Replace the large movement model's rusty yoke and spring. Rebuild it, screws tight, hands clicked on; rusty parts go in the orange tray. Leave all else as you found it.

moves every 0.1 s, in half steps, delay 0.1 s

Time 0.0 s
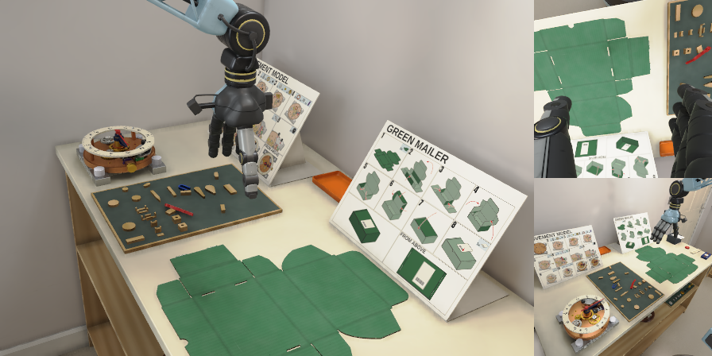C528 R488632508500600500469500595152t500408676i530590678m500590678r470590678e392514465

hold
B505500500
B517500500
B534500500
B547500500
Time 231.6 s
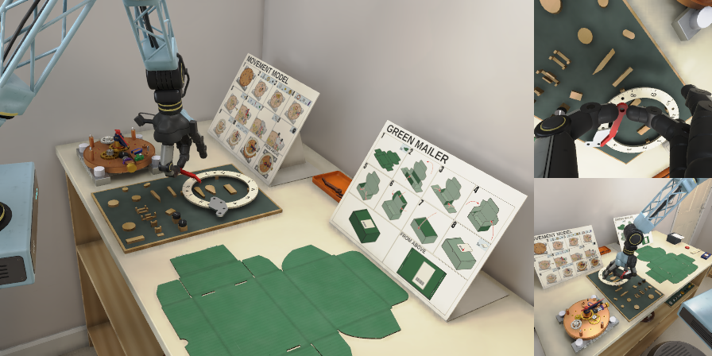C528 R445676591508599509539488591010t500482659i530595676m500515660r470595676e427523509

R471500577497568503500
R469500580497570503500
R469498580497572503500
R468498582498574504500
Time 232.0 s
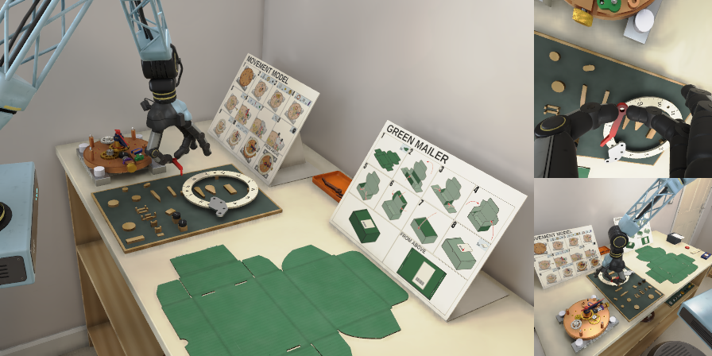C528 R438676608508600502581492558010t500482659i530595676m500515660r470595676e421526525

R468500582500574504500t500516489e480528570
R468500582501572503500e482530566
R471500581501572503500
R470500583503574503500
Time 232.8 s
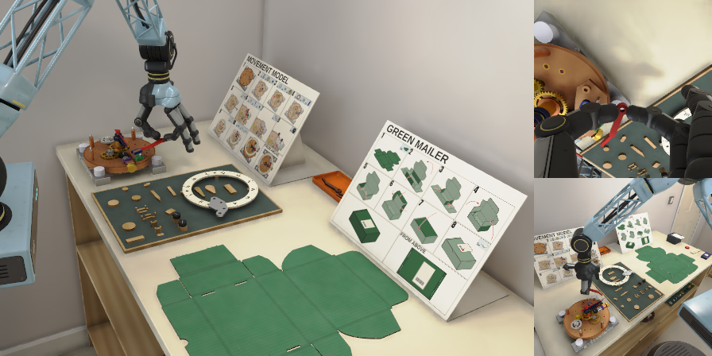C528 R426678637502600497595498469010t500482658i530595676m500515661r470595676e412537550

R464518497
R466512483
R467506481500500500500
R479502489
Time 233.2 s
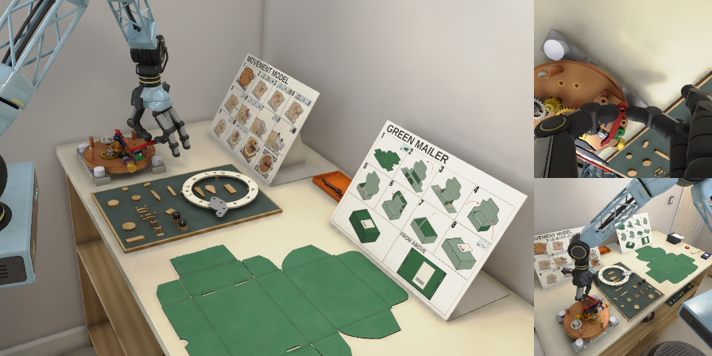C528 R418681637501600498593499462010t500482658i530595676m500515661r470595676e408536551

hold
hold
hold
hold
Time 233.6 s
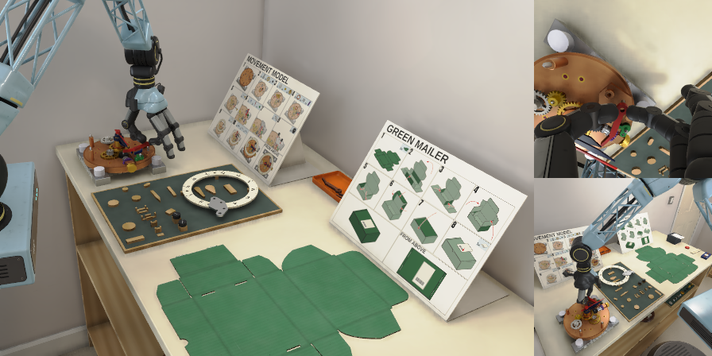C528 R417681636501600498593499462010t500482658i530595676m500515661r470595676e408536551

R503504497505502504500
R505510498509504508500
R506512496508504508500
R501512498
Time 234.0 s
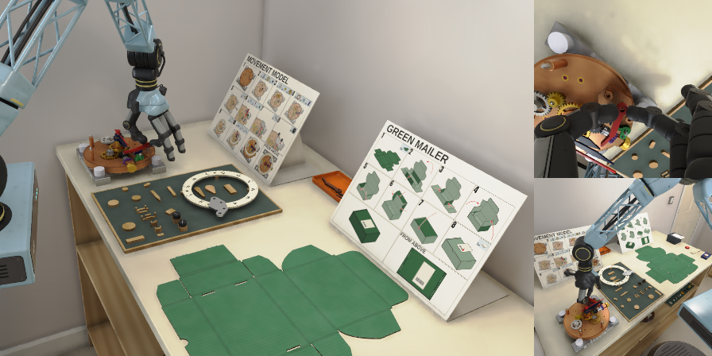C528 R417682636497600502592504460010t500482658i530595676m500515661r470595676e411536549

R498514499
R500516500e511510505
R501512498500498500500
R501508498
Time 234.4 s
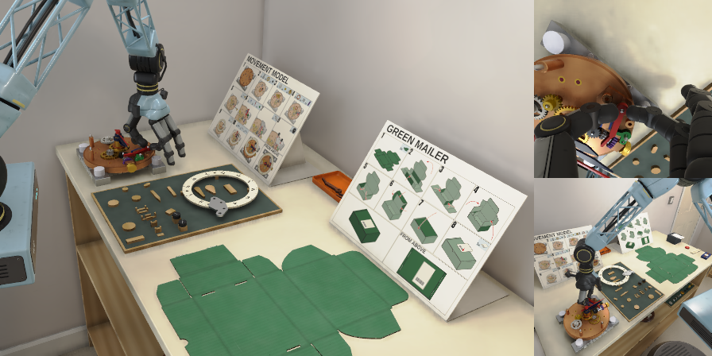C528 R417685636497600502592504461010t500482658i530595676m500515661r470595676e412537550

R501506498500498500500
hold
hold
Rm500478487
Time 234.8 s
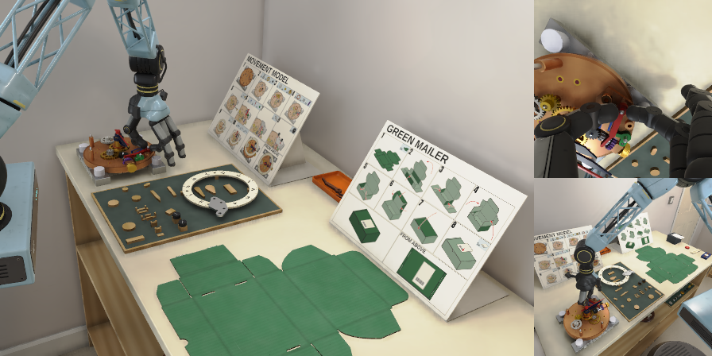C528 R417686636497600502592504462010t500482658i530595676m500515661r470595676e413538550

Rt500512492m500483491
Rt500504497m500494497
Rt500499500m500500501
Rm500501500
R500502500t500499500
Rt500498500m500502500
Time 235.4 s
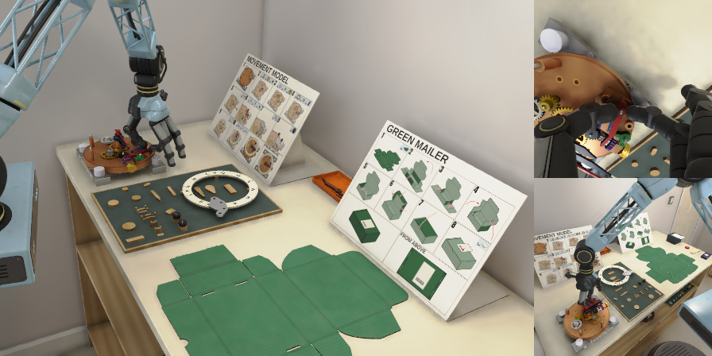C528 R417686636496600502592504461011t500481658i530595676m500515661r470595676e413538550

Rt500497500m500504500
Rt500496500m500503500
Rt500496501
Rt500496501
R500498500
R500490500
R500478500
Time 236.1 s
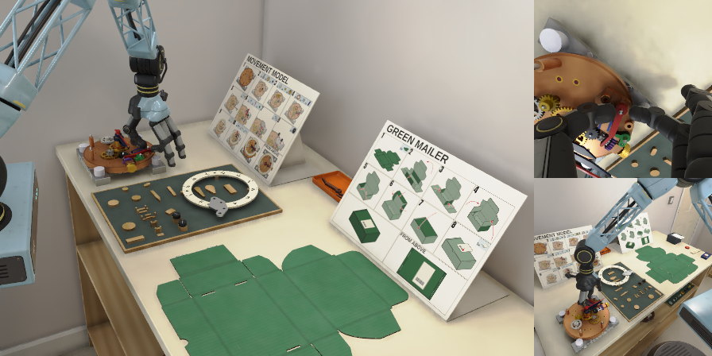C528 R417686636496600502592504462017t500478658i530595676m500518661r470595676e413537550

R499470502t500498501
R500470500t500502500i500514492r500514492
R501482498t500503500i500517491r500517491
R501492498i500517490r500517490
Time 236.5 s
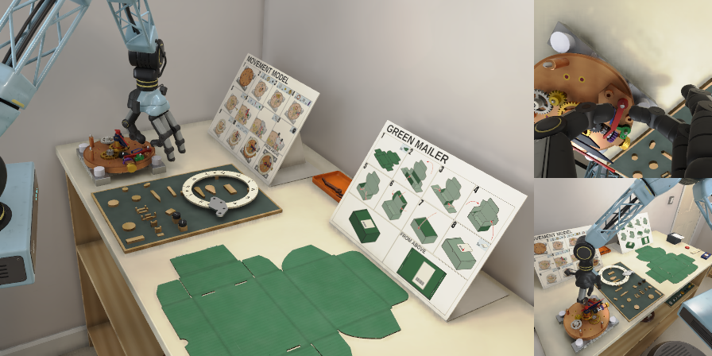C528 R417680636497600502592504461018t500476659i530600673m500518661r470600673e411535547

Rt500502499i500515490r500515490
Ri500514490r500514490
hold
R500486500t500501500i500507495r500506495
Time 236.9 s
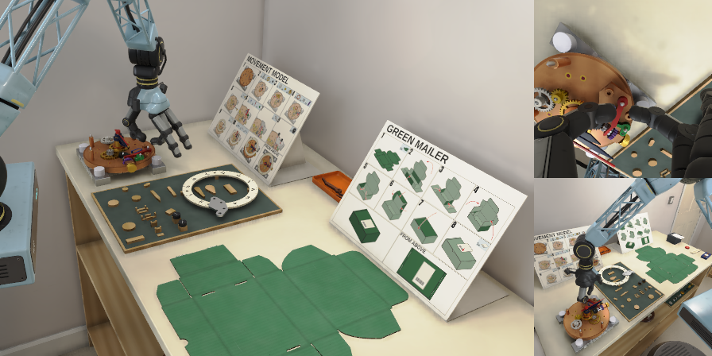C528 R417680636497600502592504461016t500479658i530620661m500518661r470620661e411535547

R500462500
R500444500r500502498
R500440500
R500456500i500501499r500501499
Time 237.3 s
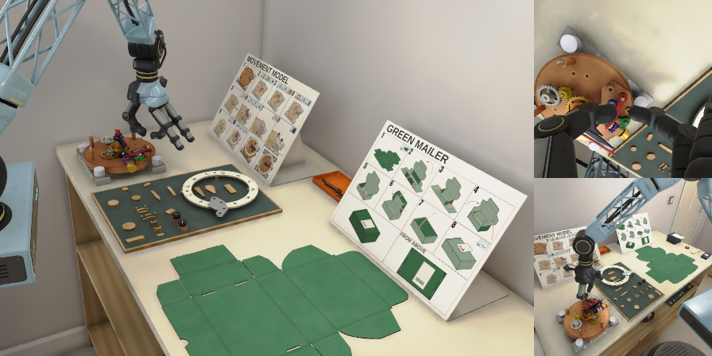C528 R417672636497600502592504461015t500480658i530624658m500518661r470624657e409531543

R500478500
hold
R500500500i500502498
hold
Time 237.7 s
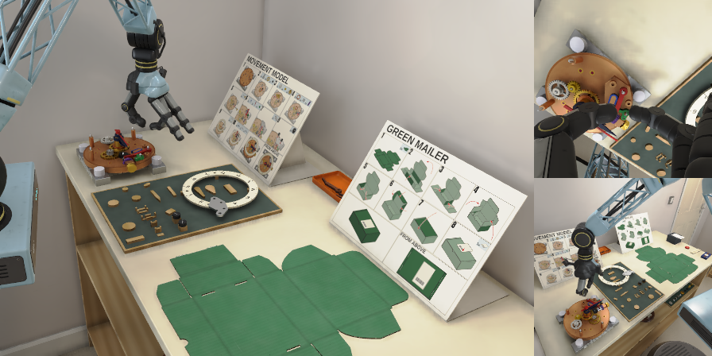C528 R417668636497600502592504461015t500480658i530623659m500518661r470625657e409530542

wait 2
Rt500497503i500501499m500503502r500498501
Rt500483514i500493505m500518513r500491508
Rt500459521i500482512m500544520r500479515
Rt500441517i500474516m500559516r500471518
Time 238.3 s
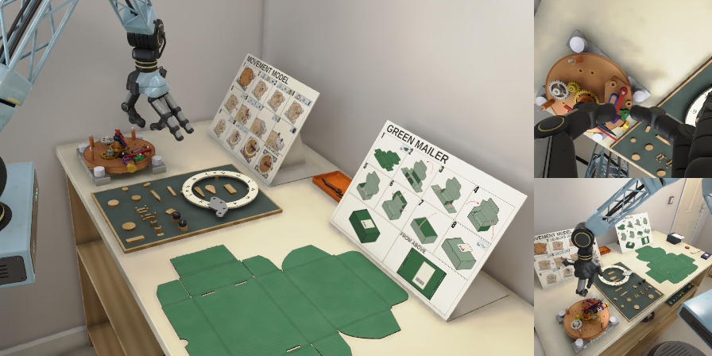C528 R417668636497600502592504461032t500472666i530618663m500527668r470621660e409529542

Rt500445507i500479511m500554505r500475514
Rt500461498r500484508
Rt500479496m500515497
Ri500499499
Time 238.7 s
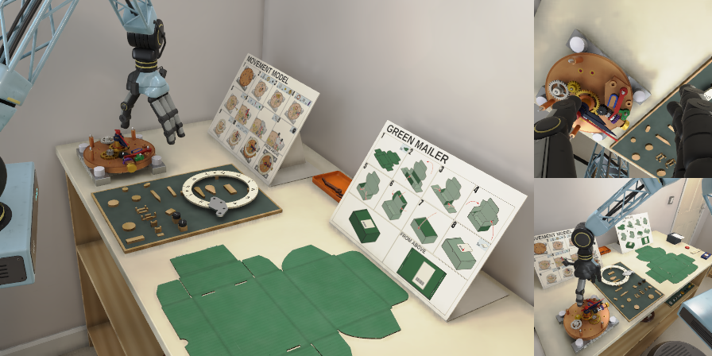C528 R417668636496600502592504461150t500413678i530591679m500587679r470593677e409530542

hold
R504490495500496500500t500502499i500496500m500497499r500496500
R513474486500488500500t500506499i500493500m500493500r500493500
R530468465500470500500t500509499i500490500m500490500r500490500
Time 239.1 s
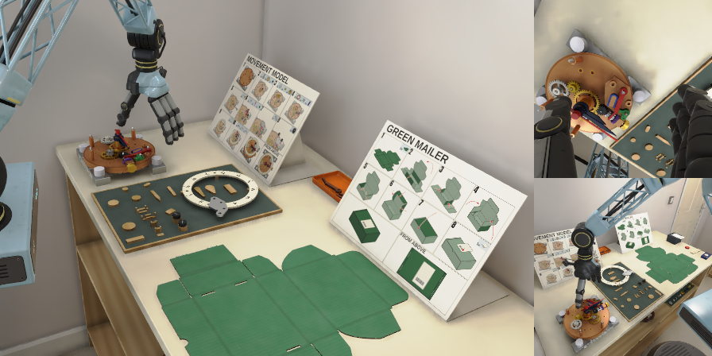C528 R418667635497600502593504463152t500410677i530589678m500588678r470589678e409528541

R552480440500448500500t500510500i500490500m500490500r500490500e537484444
R568496420500434500500t500510500i500489500m500489500r500489500e551488437
R574502415500428500500t500508500i500489500m500489500r500489500e551490433
R573500414499426497500t500507500i500489500m500489500r500489500e547492433
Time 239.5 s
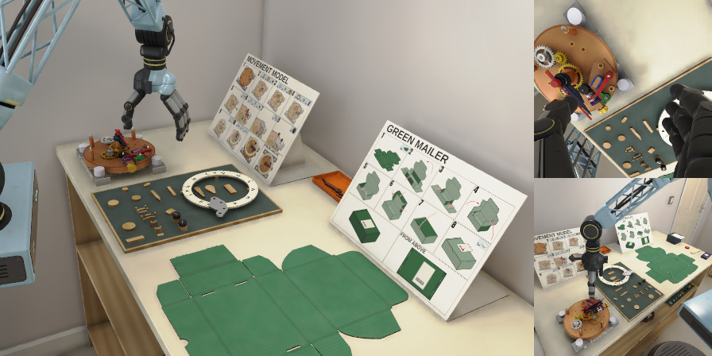C528 R429664623497600501600503499130t500421676i530575678m500574678r470575679e417525529

R572500416499426497500t500506500i500489500m500489500r500489500
R572500416500426500500t500506500i500489500m500490500r500489500
R573500414500426500500t500507500i500496500m500496500r500496500
R573500414500428500500t500508499i500496500m500496500r500496500
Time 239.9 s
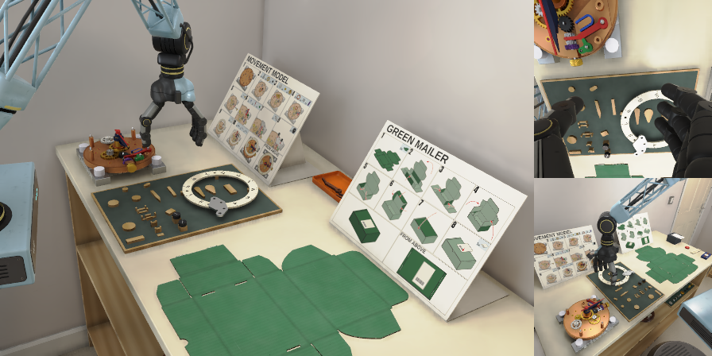C528 R443664606498600500587502550110t500428677i530562678m500562678r470562678e426524514

R574500417501428498500t500509499m500498500
R572502416501426498500t500503500i500496500m500497500r500497500e539504425
R572500416501426498500t500498500i500499500m500499500r500500499e541506422
R573502414500426500500t500501500r500499500e539510421
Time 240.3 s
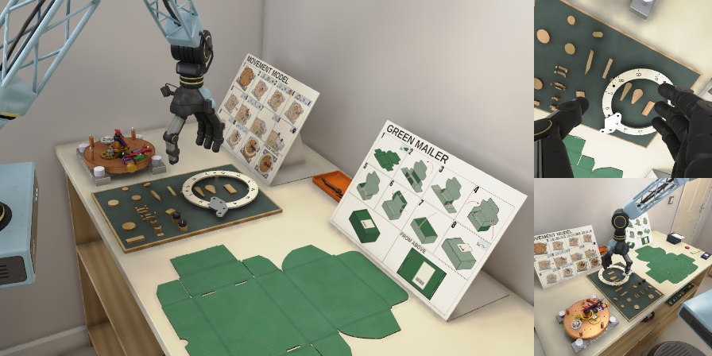C528 R458664589499600500551500586101t500435676i530559678m500559678r470560678e434524499

R574506417500428500500t500503500i500499500m500499500r500499500e538514423
R566520424501434498500t500513500i500494500m500494500r500494500e540522433
R553538438501446498500t500502500i500501500m500501500r500500499e544528449
R534556456500462500500t500501500i500501500m500501500r500501500e544534474
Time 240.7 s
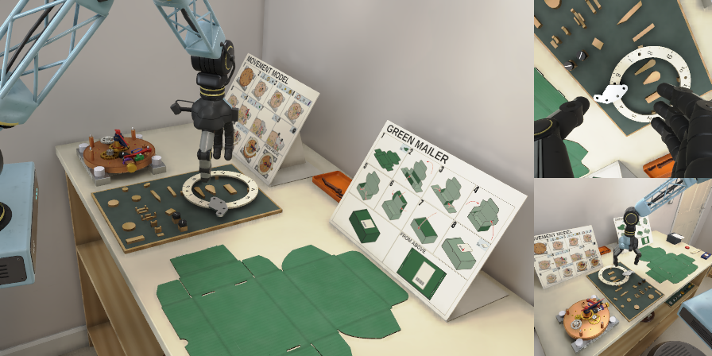C528 R472666573500600501505499600094t500440676i530557678m500557678r470557678e442528485

R519564478498480499500i500503500e538534497
R508562491
R501554498
R500538500501500498500
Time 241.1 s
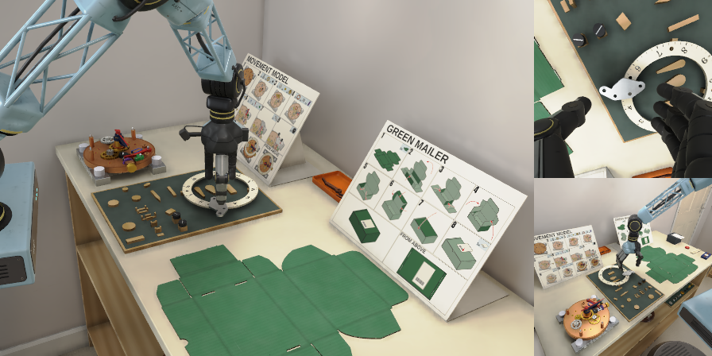C528 R476679568500600500491500600097t500438676i530559678m500559678r470560678e449535486

R498520499
hold
R500498500500500500500
hold
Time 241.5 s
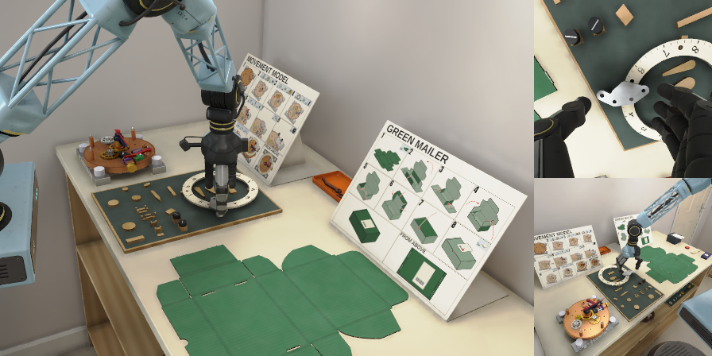C528 R476682568500600500491500600097t500438676i530559678m500559678r470560678e450536487

hold
R499512497500498500500
R498526495500496500500
R499534493500496500500m500501500
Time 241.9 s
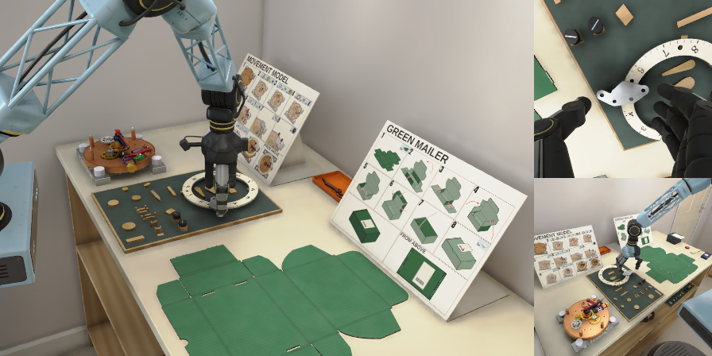C528 R476684568500600500490500600097t500438676i530559678m500559678r470560678e451537487

R501530494500496500500
R500522496
R500516500
R500508500
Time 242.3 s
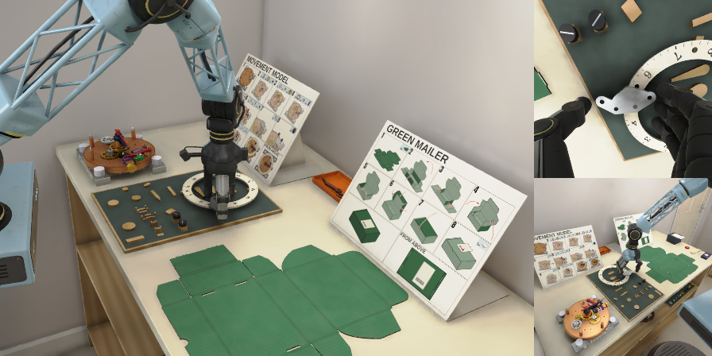C528 R476689567500600500488500599097t500439676i530559678m500559678r470560678e453539488

R500504500
hold
Rt500503500i500497500m500497500r500497500
Rt500507500i500493500m500494500r500493500
Rt500510500i500490500m500490500r500490500
